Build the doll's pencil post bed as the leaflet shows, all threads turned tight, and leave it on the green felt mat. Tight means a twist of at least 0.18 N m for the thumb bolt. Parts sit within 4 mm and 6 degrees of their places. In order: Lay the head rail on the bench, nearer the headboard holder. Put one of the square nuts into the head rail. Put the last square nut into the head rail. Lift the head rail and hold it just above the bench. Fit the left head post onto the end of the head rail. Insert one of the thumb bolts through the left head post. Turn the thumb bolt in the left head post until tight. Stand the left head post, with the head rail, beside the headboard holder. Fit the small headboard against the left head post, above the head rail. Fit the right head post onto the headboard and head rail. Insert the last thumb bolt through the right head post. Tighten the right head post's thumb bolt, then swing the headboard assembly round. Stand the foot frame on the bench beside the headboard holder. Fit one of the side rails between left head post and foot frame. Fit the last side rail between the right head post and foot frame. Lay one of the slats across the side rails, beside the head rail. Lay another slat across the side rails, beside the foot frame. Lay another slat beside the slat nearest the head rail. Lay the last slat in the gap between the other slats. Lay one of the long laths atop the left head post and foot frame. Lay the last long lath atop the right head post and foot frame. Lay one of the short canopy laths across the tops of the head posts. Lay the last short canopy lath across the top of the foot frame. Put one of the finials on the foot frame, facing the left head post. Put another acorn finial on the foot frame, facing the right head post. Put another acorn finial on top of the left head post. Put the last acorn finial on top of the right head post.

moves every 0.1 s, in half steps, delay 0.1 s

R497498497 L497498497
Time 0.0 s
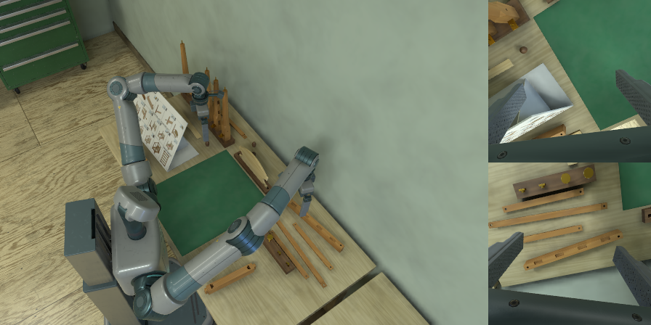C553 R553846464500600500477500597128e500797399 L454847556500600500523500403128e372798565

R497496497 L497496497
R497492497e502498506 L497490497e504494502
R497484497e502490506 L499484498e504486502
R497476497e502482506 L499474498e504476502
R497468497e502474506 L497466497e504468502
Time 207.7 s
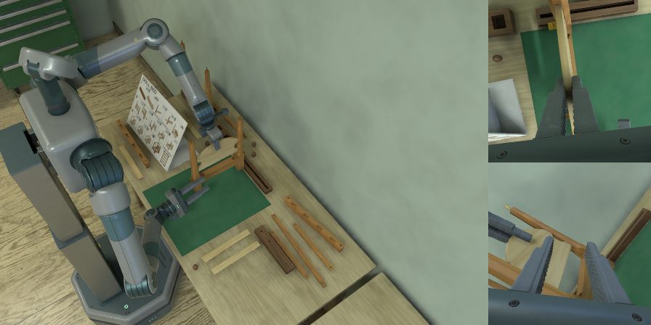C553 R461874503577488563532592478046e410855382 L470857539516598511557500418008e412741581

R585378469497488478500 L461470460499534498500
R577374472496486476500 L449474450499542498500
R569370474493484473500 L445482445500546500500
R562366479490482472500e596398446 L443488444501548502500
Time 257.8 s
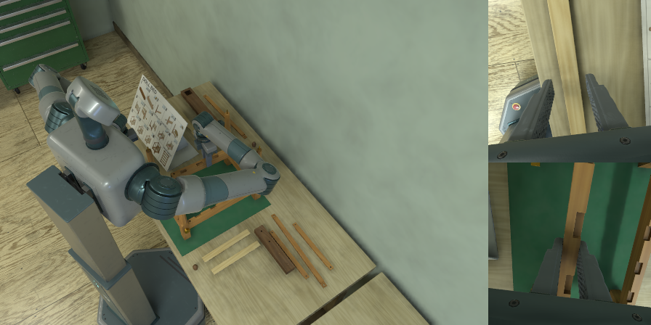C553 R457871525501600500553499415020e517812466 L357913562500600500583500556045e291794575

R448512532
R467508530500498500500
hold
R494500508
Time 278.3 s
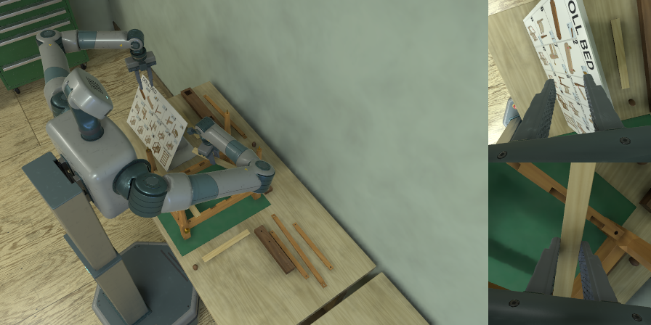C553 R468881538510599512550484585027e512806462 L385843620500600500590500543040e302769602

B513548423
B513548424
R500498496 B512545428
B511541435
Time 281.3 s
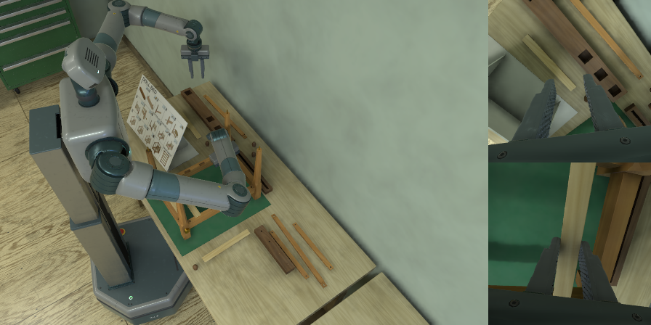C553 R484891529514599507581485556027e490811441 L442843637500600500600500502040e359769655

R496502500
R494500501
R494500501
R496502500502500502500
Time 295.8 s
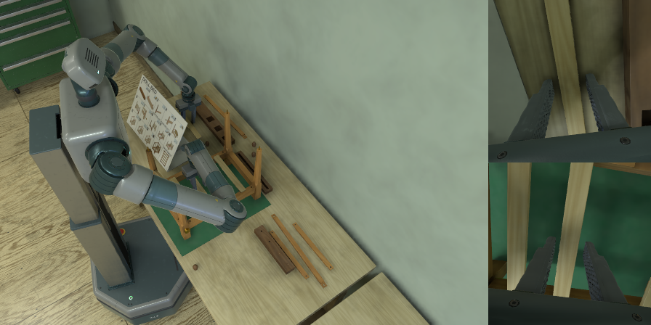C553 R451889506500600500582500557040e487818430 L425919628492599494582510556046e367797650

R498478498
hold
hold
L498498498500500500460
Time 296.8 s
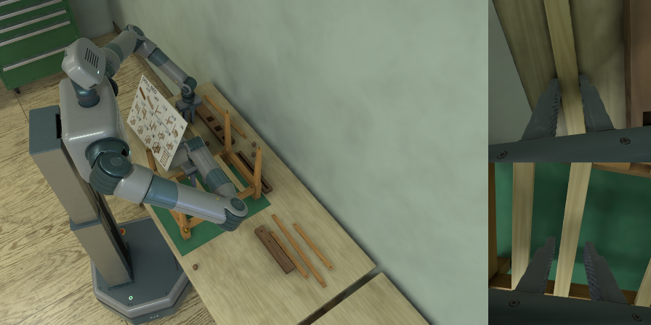C553 R451885506500600500582501557040e488816430 L424919628492599494583510555027e367797649

R520500482500516500500 L500470496
R531502473500524500500 L505440487
R538502466500530498500 L511416475
R547504459500538498500 L521400452502500498500
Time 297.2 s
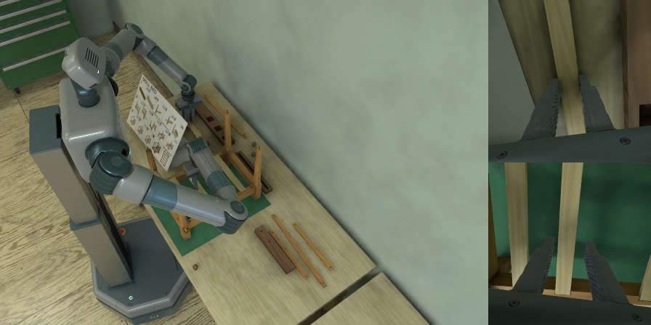C553 R454885504500600499587501549043e488816427 L425914627492600494583510556027e366795650

R555504454500546498500 L530396431
R559506452500550500500 L537396418502500496500e524474505
R564506451500550500500 L540398410
R562506450500550500500 L543404404500500496500
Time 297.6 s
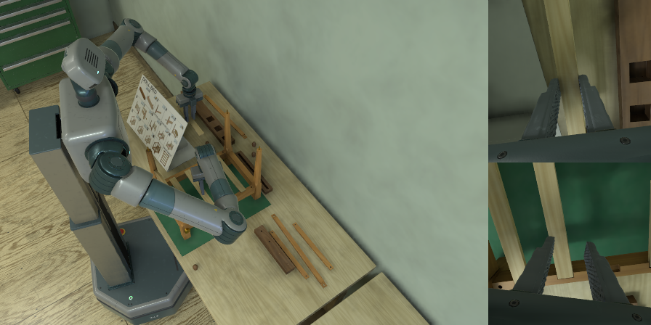C553 R463886497500600499597500526043e487816417 L430898617494600496583508556027e366790652

R562504450500550498500 L541414398500500496500
R562504450500552498500 L544424390
R561504452500552498500 L547434382500500496500
R563504453500552500500 L548448376500500496500
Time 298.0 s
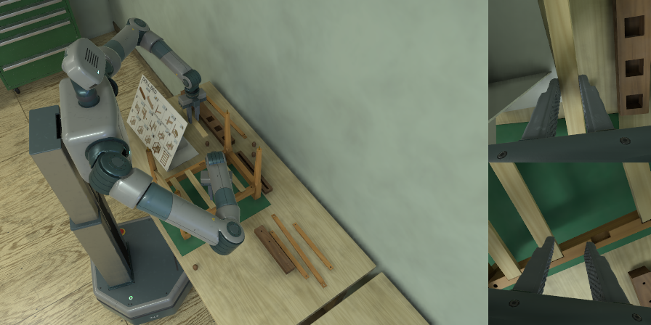C553 R473887489500600499600500497043e485815407 L437884601496600496583506556027e374789651

R563506453500550500500 L548458372502500496500e608524465
R563504455500550500500 L548468370502500496500e617526456
R561504454500550498500 L548476368502500496500
R561502456500552498500 L548484368500500496500
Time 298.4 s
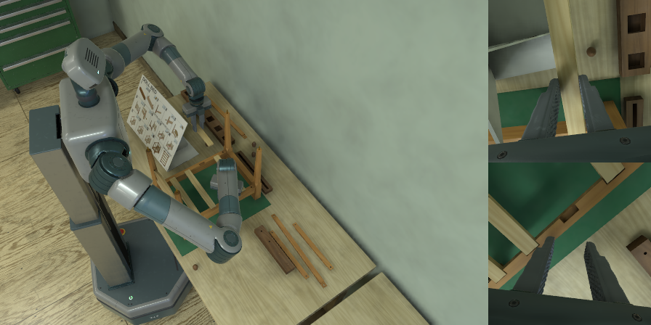C553 R484888482499600499595501469043e483813399 L445878580498600498583503556027e390793646

R561504458500552498500 L549488366501500494500
R561502458500552498500 L547492366
R561502460500550500500 L547496366501500494500
R561502460500550500500 L544500368501498494500e611534403
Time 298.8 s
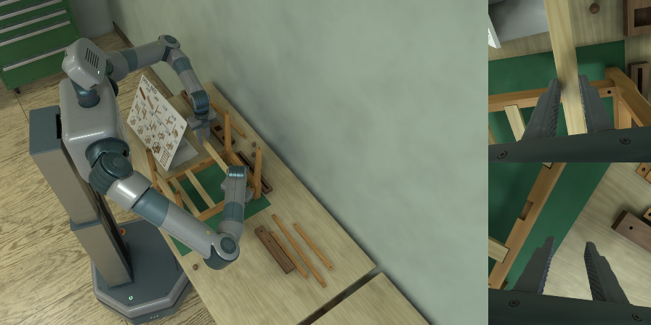C553 R494889475500600499582500443043e481812393 L454876559500600498583501556027e409799635

R560502462500550498500 L544504368503498494500
R558502464500552498500e498492486 L544510368503500494500
R558500466500552498500 L542514368503500494500
R560502466500552500500 L540522374501500492500
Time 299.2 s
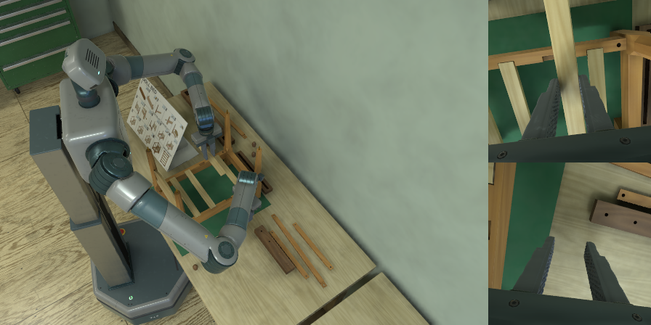C553 R504890469499600500562500422043e479812389 L461877537503600500583498556027e427805619

R560502466500550500500 L536528387
R560504468500550498500 L527542416501500494500
R558506470498550498500 L516552445
R557508472498552498500 L507552473
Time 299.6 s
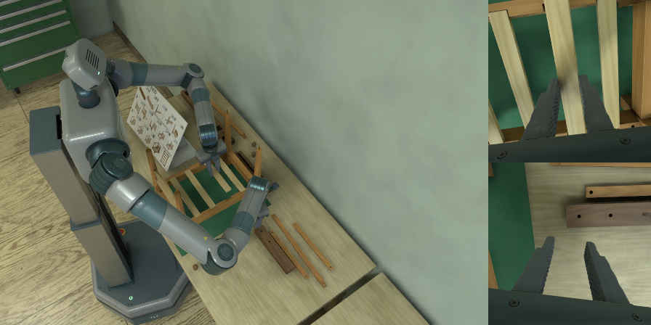C553 R514891464499600500537500407043e479811388 L467883520505600501582495556027e438810602

R557510474500552500500 L501540490
R557514474500552500500 L498524498
R557516474500550498500
R557518474498550498500
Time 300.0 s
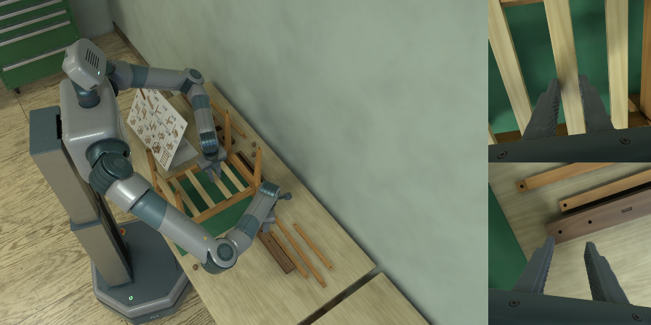C553 R524893459499600500509500400043e479811388 L468889518506600501582494556027e438815598

R557518476498550498500
R557520478500552498500
R556522480500552498500
R557524478500552498500
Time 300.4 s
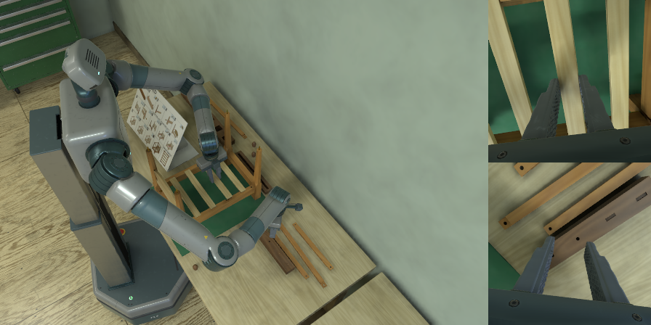C553 R534896455499600500480500402043e479813391 L468889517506600501582494556027e438815597

R557526478498550498500 L498498502
R556528480498550498500
R558530482498550498500
R556530482500550498500
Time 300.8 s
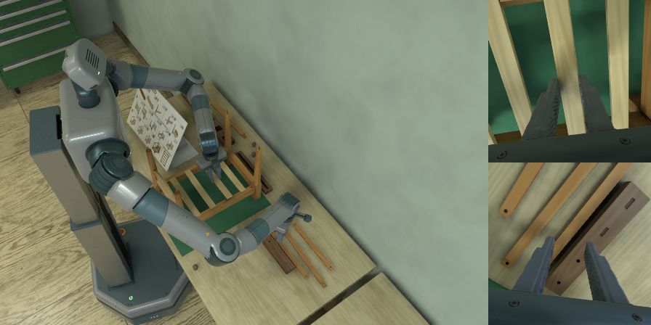C553 R544901451499600500453500412043e481815396 L468889517506600501582494556027e438815598

R556532482500552498500
R556532484500550498500
R552534484498548500500
R544530487498540498500
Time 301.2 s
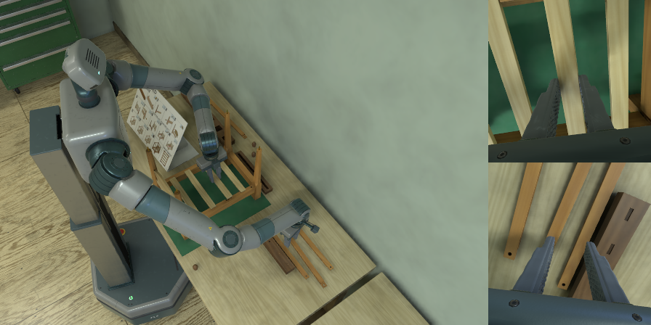C553 R553907449499600500430500429043e483816404 L468889517506600501582494556027e438815598

R535524490498534498500
R529516493500528498500
R523512492500522498500
R513508495500514498500
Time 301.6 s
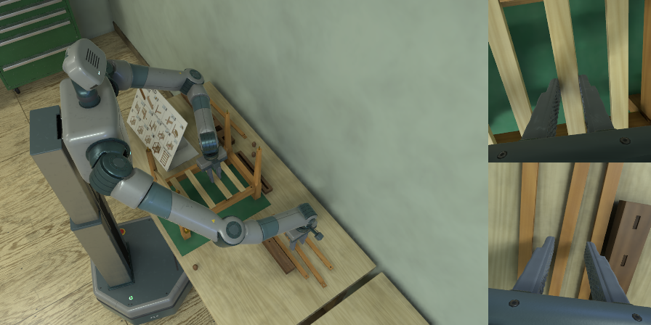C553 R560911447499600500417500444043e485817413 L468889518506600501582494556027e438815598

hold
hold
hold
hold
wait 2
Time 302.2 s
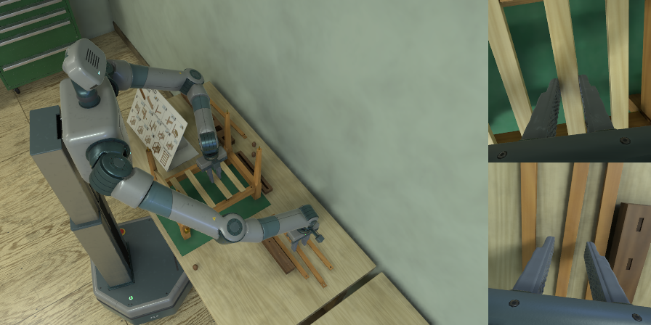C553 R561913446500600500415500448043e486817416 L468889517506600501582494556027e438815598

R496496504 L498498504
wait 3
R496496502
hold
hold
L496502502
L496506502
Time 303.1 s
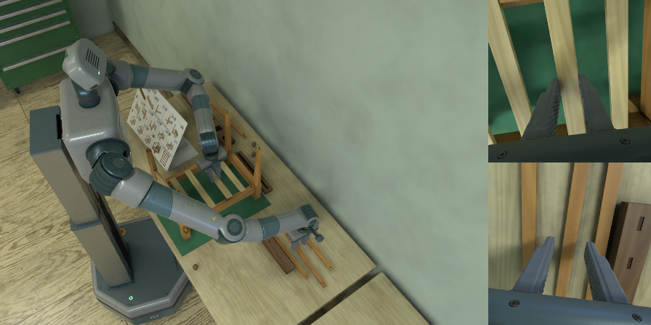C553 R561912447500600500415500448043e486817416 L468889518506600501582494556027e438815598

L496510502
L496512502502498500500
L496508504
L494504503
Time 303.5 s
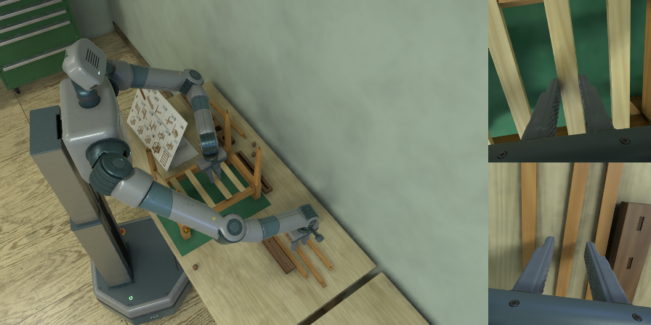C553 R561912447500600500415500448043e486817416 L468891518506600501582494557027e437816598

L493500505
hold
L496502504502500500500
L496504502504500502500
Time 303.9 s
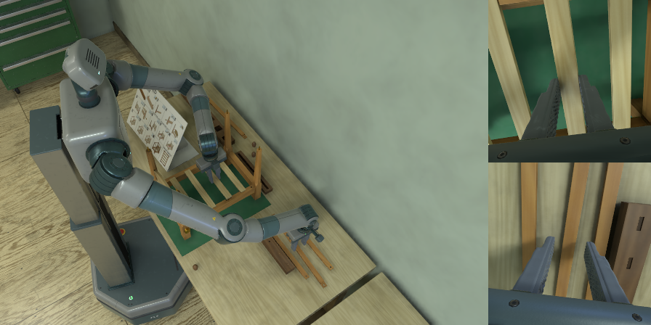C553 R561912447500600500415500448043e486817416 L467892518506600502582494557027e437816598

hold
L494502499
hold
L494500499500500502500
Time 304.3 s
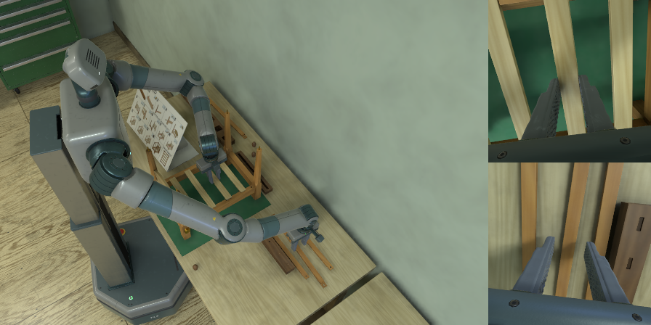C553 R561913446500600500415500448043e486817416 L467892518505600503582494557027e437816596

L496502500493500509500
L496504500488500519500
L498504502486500519500
L500504502488500515500
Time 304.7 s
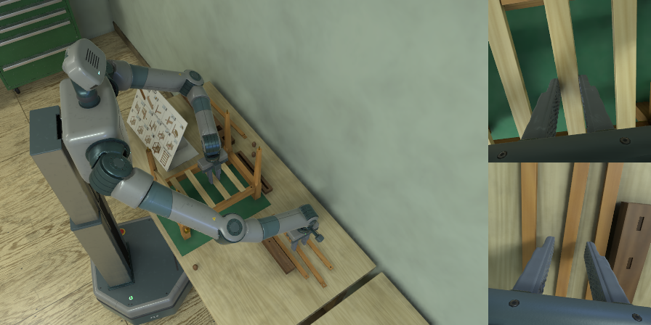C553 R561912446500600500415500448043e486817416 L467893518499600500582501557027e437816597

L500504502493500509500
L500504502495500508500
hold
hold
